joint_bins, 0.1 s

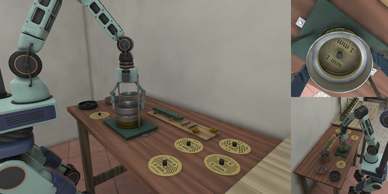R joints 4 23 -25 122 16 38 -90, 387 -175 100, 0 0 -100, 76 -64 0, 119. Torso joints 319. Base. Camera -38 -861 373, 59 76 -27, 79 -61 -2

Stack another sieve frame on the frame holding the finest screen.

129 130 129 128 129 126 127 202 128 128 128 128
